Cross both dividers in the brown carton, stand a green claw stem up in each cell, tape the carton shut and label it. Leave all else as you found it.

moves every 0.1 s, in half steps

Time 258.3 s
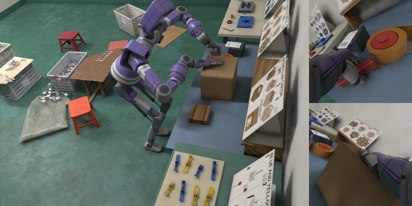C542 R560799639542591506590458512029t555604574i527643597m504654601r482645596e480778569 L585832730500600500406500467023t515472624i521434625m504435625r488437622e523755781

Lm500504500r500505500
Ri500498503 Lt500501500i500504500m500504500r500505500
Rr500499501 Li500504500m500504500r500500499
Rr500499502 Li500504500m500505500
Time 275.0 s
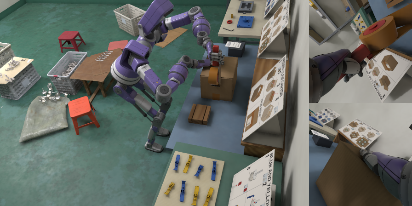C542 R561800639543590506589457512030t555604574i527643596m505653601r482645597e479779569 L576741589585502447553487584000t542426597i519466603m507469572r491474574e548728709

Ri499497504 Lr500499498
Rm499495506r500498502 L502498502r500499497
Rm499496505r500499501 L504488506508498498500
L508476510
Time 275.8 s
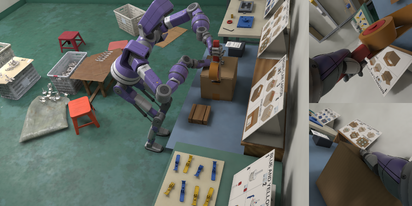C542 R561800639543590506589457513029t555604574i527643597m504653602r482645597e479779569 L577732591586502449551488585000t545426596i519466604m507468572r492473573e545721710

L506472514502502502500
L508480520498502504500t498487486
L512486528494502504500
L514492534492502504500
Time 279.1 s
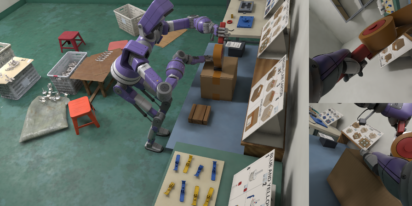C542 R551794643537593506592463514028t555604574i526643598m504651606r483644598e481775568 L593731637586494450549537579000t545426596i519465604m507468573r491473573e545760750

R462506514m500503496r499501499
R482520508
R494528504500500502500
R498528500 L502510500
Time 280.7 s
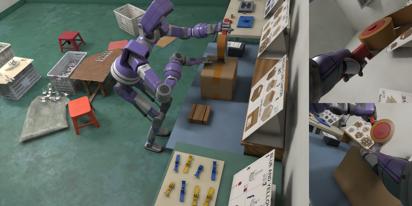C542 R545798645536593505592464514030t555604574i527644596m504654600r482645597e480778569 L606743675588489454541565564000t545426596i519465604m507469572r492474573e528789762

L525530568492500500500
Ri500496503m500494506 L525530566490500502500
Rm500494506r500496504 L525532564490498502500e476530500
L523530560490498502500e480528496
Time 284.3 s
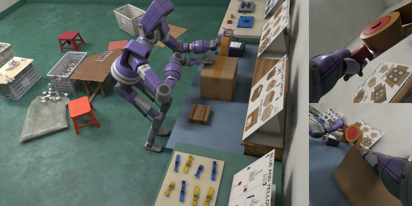C542 R545798645537593505592463513030t555604574i527644597m504654601r482645597e479778569 L619779708592485463524595522000t546427596i519466604m506466572r491471574e511813748

Ri501497503 L498480486506500500500
Ri501498502m502493507 L496460480514500496500
L492442472522500492500
Ri500498502 L490434466528500490500
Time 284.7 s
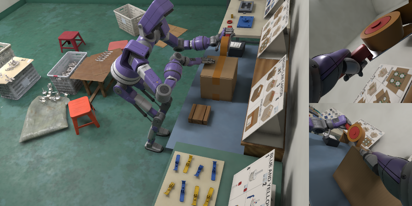C542 R545798645537593505592463513030t555604574i527644597m504654601r483645597e479778569 L618770703591485460530588536000t546427596i519466604m506466572r491471574e513810753

Rm502493508 L488432462530498490500
Rm502492508 L486434458530498490500
L482440456530500490500
Rm501492508 L483444452530500490500
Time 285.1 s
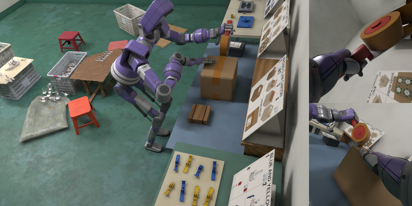C542 R545798645537593505592463513030t555604574i527643597m504653601r483645597e479778569 L615757695590487457538573557000t546427596i519466604m506466572r491471574e518800761

Rm501492509r500498503 L481446446530500490500
L479450444530500490500
L477458442530500492500
Rr500499501 L479460442530500492500
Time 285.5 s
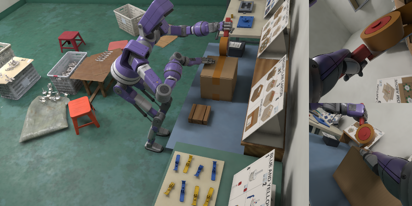C542 R545798645537593505592463513030t555604574i527643597m504654602r482645598e479778569 L611748683589490455543553573000t546427596i519466604m506466572r491471574e524787767

L484470460522502494500
L494482488510502498500
Rm502492508r501499501 L510496526496500504500
L523506556484500510500
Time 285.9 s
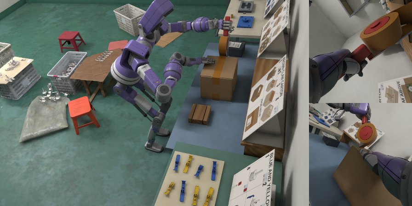C542 R545798645537593505592463514030t555604574i527643597m504654602r482645597e479778569 L610745683588491454545547576000t547427596i519466604m506467572r491472573e527779771

Rr501499502 L531514574478500510500
L529512574478500510500
L525512562482498508500
L518506546486498506500
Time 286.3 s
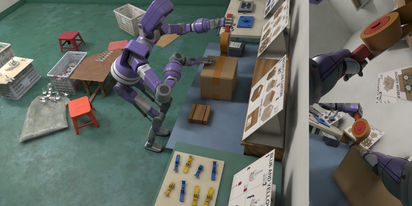C542 R545798645537593505592463513030t555604574i527643597m504654602r483645598e479778569 L616748697589490455542558570000t547427596i519466604m506467572r491472573e523784771

Rr500499501 L510504526
hold
hold
Rr500499500
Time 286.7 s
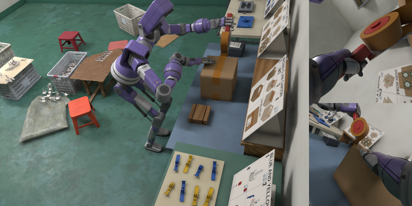C542 R545798645537593505592463513030t555604574i527643597m504654602r483645597e479778569 L617748699589489455542559569000t547427596i519466604m506467572r491472573e522785771

R500506502i499498503 L502496500498500504500
R500488500r500499501 L500486498498496514500
R498468492500500508500m502492509r500498502e512468494 L498474498496490526500
R494450468500506508500i500499500r500500501e500454482 L494464496496486534500
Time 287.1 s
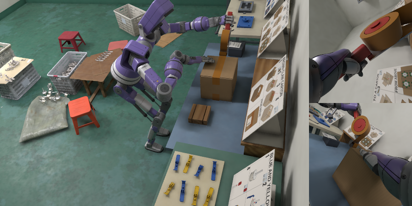C542 R545794644534594505593466513025t555604574i526642599m506647609r483644598e481776568 L617745699591499460532564570000t547427596i519466604m506467572r491472573e522782774

R493440440500514508500i501501498m500498502r500501500e480448470 L492462496496486538500
R489442418500518508500i501502497m499504496e460448464 L490462496494486538500
R489444404500522510500m498505494e448448459 L490462494494484538500
R489446400502522510500i500501499m499506493e442452463 L488468496496484538500
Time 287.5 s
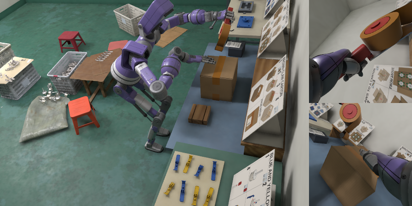C542 R543782626529596501596471500028t555604574i527643597m505650606r483645598e473765561 L615738698593521470507571570000t547427596i519466604m506467572r491472573e522765780

R489446400502522510500m499504495e440454467 L484470500494484538500
R487446400500524510500 L478478498494484538500
R489446400500524510500 L470480492496486538500
R489448400500524510500 L466486490496486538500
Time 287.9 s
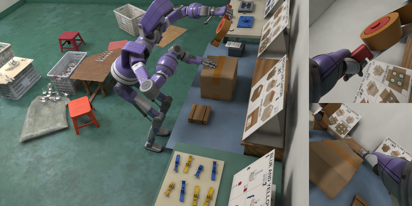C542 R540771605522598498596478483029t555604574i527643597m504653602r483645598e462756555 L610735698587544479480571568000t547427596i519466604m506467572r491472573e521753783

R489448400500522508500 L460490490494486538500
R489448400500522508500 L456494488494486538500
R489450406500522508500 L454498488496486538500
R491458424500518508500 L454504488496484538500
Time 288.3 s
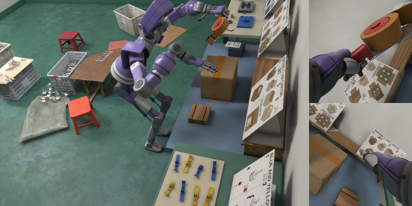C542 R537760584515599496594484468029t555604574i527643597m504653602r483645598e454752553 L601736696575565487456564563000t547427596i519466604m506467571r491472573e524749781

R493470444500514506500 L456510488494484540500
R496486472 L460514490494484538500
L464518492494484538500
R500500500 L466524492494484538500
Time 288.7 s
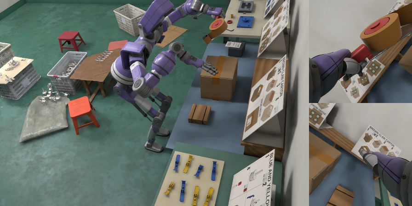C542 R537758579513599495592486464029t555604574i527643597m504653602r483645598e453750553 L592741694556582492433551554000t547427596i519466604m506467571r491472573e528747776

L468528490494486538500
R500500500 L472534492494484538500
Re498494500 L476538494496484536500
L476542494496484538500
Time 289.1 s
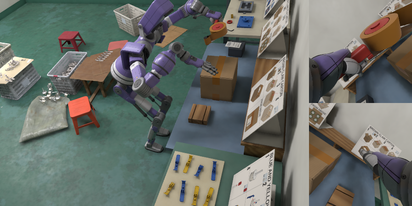C542 R537758579513599495592486464029t555604574i527643597m504653602r483645598e453750553 L585749692534594496417532545000t547427596i519466604m506467571r491472572e533746772

L476542494494486538500
L480538494494486534500
L482532494494488528500
L488518496496494516500
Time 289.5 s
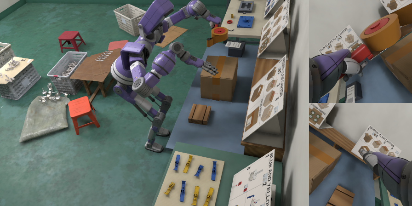C542 R537758579513599495592486464029t555604574i527643597m504653602r483645598e452749553 L580757691513599495408514536000t547427596i519466604m506467571r491472572e536747768

L496504500496498506500
hold
hold
hold
L500496500496500498500
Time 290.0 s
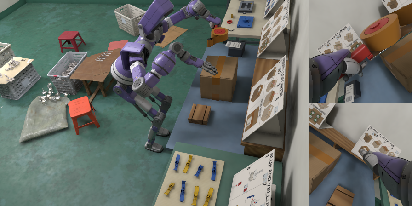C542 R537758579513599495592486464029t555604574i527643597m504653602r483645598e452749553 L580758691512599495408513536000t547427596i519466604m506467571r491472572e536747768

hold
hold
R498500500
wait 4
B500499500
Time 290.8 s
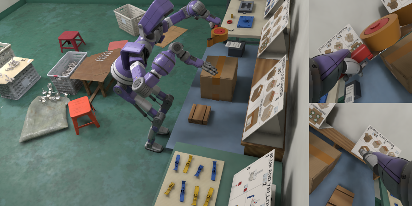C542 R537758579513599495592486465029t555604574i527643597m504653602r483645598e452749553 L580758691513599495408514536000t547427596i519466604m506467571r491472572e536747768

B500496500
B500494500
B500492500
B500490500
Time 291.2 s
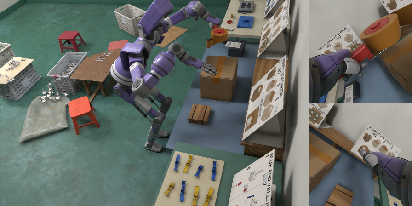C542 R536758577513599495592486464029t555604574i527643597m504653602r483645598e451749551 L579758689513599495408514536000t547427596i519466604m506467571r491472572e535747766

B500488500
B500486500
B500485500
B500483500
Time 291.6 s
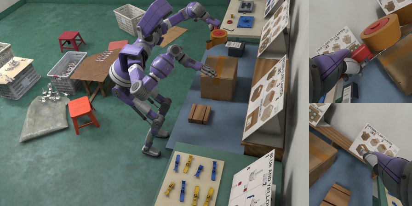C542 R534758572513599495592486464029t555604574i527643597m504653602r483645598e450749546 L578758684513599495408514536000t547427596i519466604m506467571r491472572e533747761

B500481499
B500479499
B500477500
B500475500
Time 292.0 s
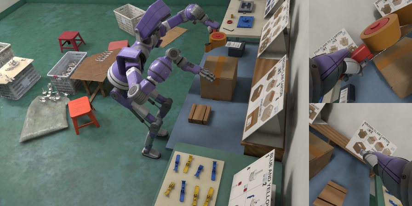C542 R531758564513599495592486464029t555604574i527643597m504653602r483645598e446749538 L575758676513599495408514536000t547427596i519466604m506467571r491472572e530747753

B500474500
B500472499
B500471500
B500469500
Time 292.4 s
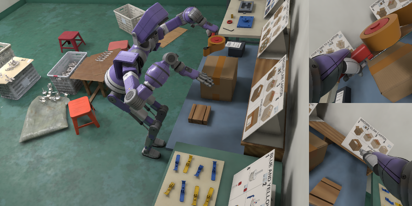C542 R527758553513599495592486464029t555604574i527643597m504653602r483645598e442749527 L571758665513599495408514536000t547427596i519466604m506467571r491472572e526747742

B500468500
B500467499
B500465499
B500464500
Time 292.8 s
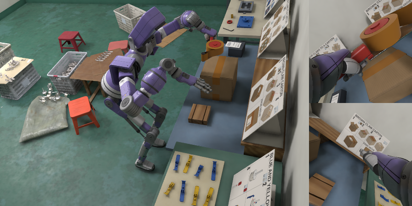C542 R522758540513599495592486464029t555604574i527643597m504653602r483645598e437749514 L566758652513599495408514536000t547427596i519466604m506467571r491472572e521747729

B500463500
B500462500
B500462499
B500460499
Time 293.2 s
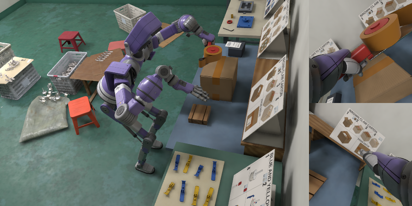C542 R516758525513599495592486464029t555604574i527643597m504653602r483645598e432749499 L560758637513599495408514536000t547427596i519466604m506467571r491472572e516747714

B500459499
B500460500
B500459500
R500498502 B500459500
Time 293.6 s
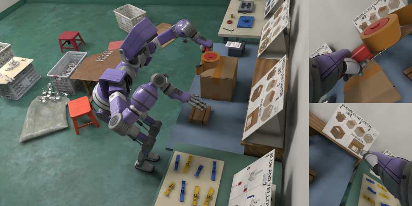C542 R511758511513599495592486464029t555604574i527643597m504653602r483645598e426749483 L555757622513599495408514536000t547427596i519466604m506467571r491472572e510747698

B500458499
B500458499
B500457499
B500458500
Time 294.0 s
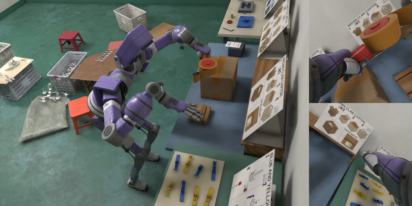C542 R504757492513599495592486464029t555604574i527643597m504653602r483645598e419749467 L548758603513599495408514537000t547427596i519466604m506467571r491472572e504747681

B500457500
B500457500
B500458499
B500459499
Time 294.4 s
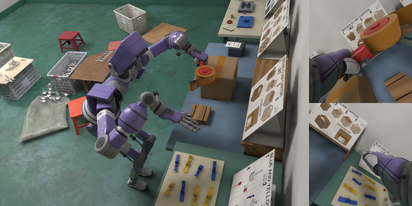C542 R497758475513599495592486464029t555604574i527643597m504653602r483645598e413749450 L542757587513599495408514537000t547427596i519466604m506467571r491472572e498747665

R500500502 B500458500
B500458500
B500459500
B500461499
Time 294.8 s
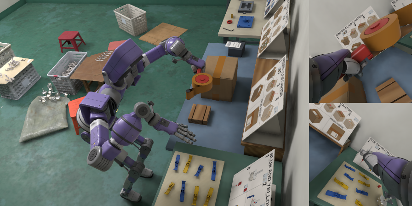C542 R491758459513599495592486464029t555604574i527643597m504653602r483645598e407749434 L536757570513599495408514537000t547427596i519466604m506467571r491472572e492747648

B500462499
B500463500
B500463500
B500464500
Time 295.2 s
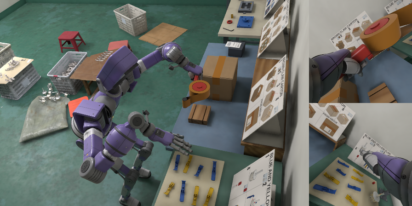C542 R485758444513599495592486464029t555604574i527643597m504653602r483645598e401749419 L530758555513599495408514537000t547427596i519466604m506467571r491472572e486747633

B500466499
B500466499
B500468499
B500469500
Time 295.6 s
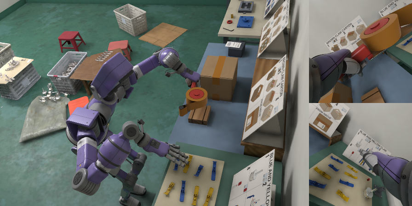C542 R480758431513599495592486463029t555604574i527643597m504653602r483645598e396749406 L525758542513599495408514537000t547427596i519466604m506467571r491472572e482747620

B501470500
B501472500
B500474500
B500475500
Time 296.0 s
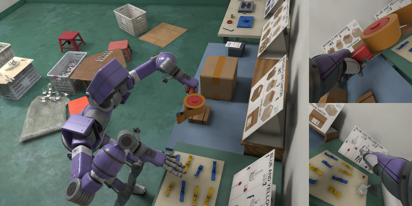C542 R476758419513599495592486463029t555604574i527643597m504653602r483645598e391749394 L521758531513599495408514537000t547427596i519466604m506467571r491472572e478747609

B500477500
B500479499
B500480499
B500482500
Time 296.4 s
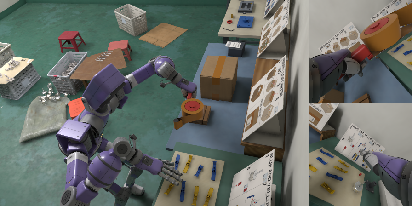C542 R473758411513599495592486463029t555604574i527643597m504653602r483645598e388749386 L518758522513599495408514537000t547427596i519466604m506467571r491472572e474747600

B500484500
B500486500
B500488500
B500490500
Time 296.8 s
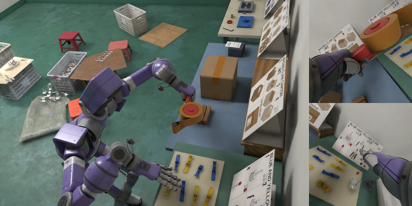C542 R470758405513599495592486463029t555604574i527643597m504653602r483645598e386749380 L516758516513599495408514537000t547427596i519466604m506467571r491472572e472747594

B500492500
B500494500
B500496500
hold
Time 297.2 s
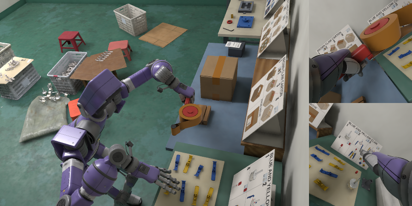C542 R469758403513599495592486463029t555604574i527643597m504653602r483645598e385749378 L515758514513599495408514537000t547427596i519466604m506467571r491472572e471747592

hold
hold
hold
hold
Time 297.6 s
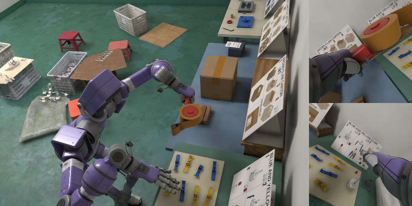C542 R469758403513599495592486463029t555604574i527643597m504653602r483645598e385749378 L515758514513599495408514537000t547427596i519466604m506467571r491472572e471747592

L494508500498486502500
L490520502500474504500
L486530500500466506500
L486532500500462506500
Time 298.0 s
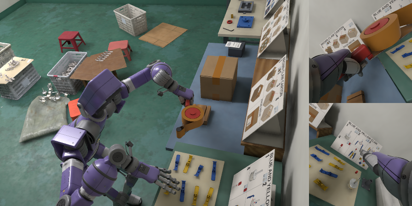C542 R469758403513599495592486463029t555604574i527643597m504653602r483645598e385749378 L513761514511599497404512526000t547427596i519466604m506467571r491472572e473747589

L486530502502460506500
L486530502502462506500e516492470
L486530500500462506500e512480474
L486530500500462504500e510472474
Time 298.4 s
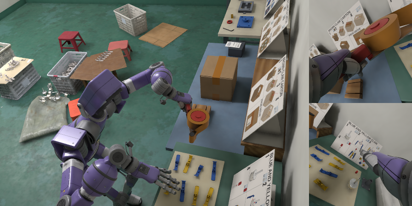C542 R469758403513599495592486463029t555604574i527643597m504653602r483645598e385749378 L510769515506600503400506495000t547427596i519466604m506467571r491472572e477746584

L486530500500462504500e512468474
Re500498500 L486532502502462504500e510470474
L486532504502460506500e510476468
L486530502500460506500e508472468
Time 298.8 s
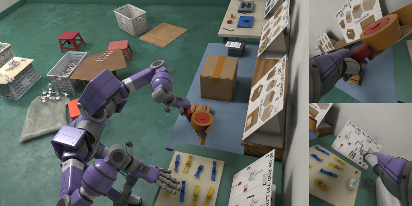C542 R469758403513599495592486463029t555604574i527643597m504653602r483645598e385749378 L507776515501600507406503467000t547427596i519465604m506467571r491472572e479740578

L486530502500460504500e506466468
L486532502500460504500e504464468
L486530502500462504500e504470468
L486532502502462504500e506478466
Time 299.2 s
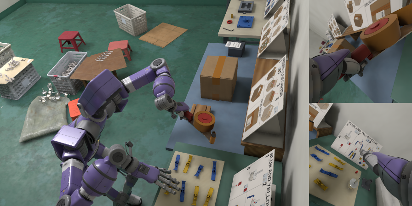C542 R469758403513599495592486463029t555604574i527643597m504653602r483645598e385749378 L504782515495600508417500445000t547427596i519465604m506467571r491472572e480734572

L486530502502462502500e506484466
L486530502502462504500e506488466
L486530502502460504500e504482468
L486530502502460504500e502476466
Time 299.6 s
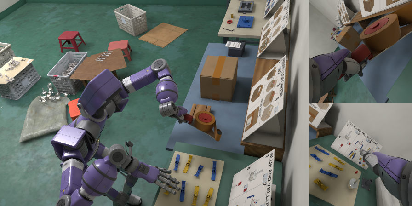C542 R469757403513599495592486463029t555604574i527643597m504653602r483645598e385749378 L500790516487599508438498421000t547427596i519465604m506467571r491472572e482731565

L486532504502462502500e500476466
L488536504502464502500e500480466
L488550504502466502500e504496468
L490566502502470502500e510518472
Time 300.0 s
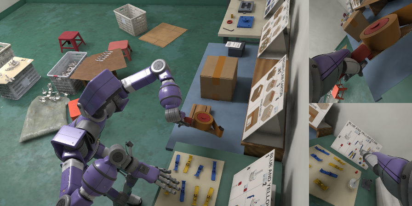C542 R469758403513599495592486463029t555604574i527643597m504653602r483645598e385749378 L498799516481598506462499408000t547427596i519465604m506467571r491472572e482727558

L494580502500482500500
L498586500
L500580500
L500570500500500496500
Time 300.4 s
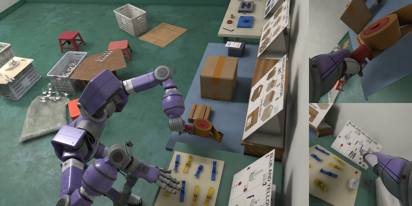C542 R470758403513599495592486463029t555604574i527643597m504653602r483645598e385749378 L497817517479598505469498405000t547427596i519465604m506467571r491472572e485736555

L500560500
L500548500
L500540500
L500530500
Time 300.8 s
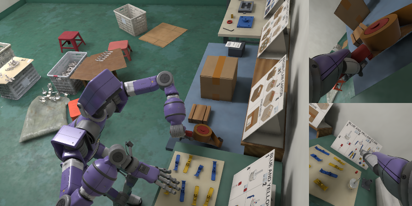C542 R469758403513599495592486463029t555604574i527643597m504653602r483645598e385749378 L497827517479598505470498405000t547427596i519465604m506467571r491472572e486743553

L500514500
L500502500
hold
L500498500502500494500
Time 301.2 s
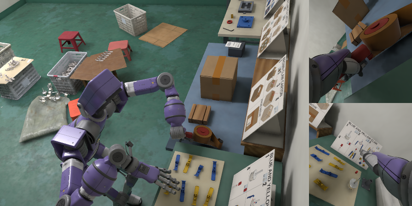C542 R469758403513599495592486463029t555604574i527643597m504653602r483645598e385749378 L497830517480598505470498405000t547427596i519465604m506467571r491472572e486745552

hold
hold
hold
L500496500502500496500
L500498500502500500500t500492492i500501499m500499498r500500499
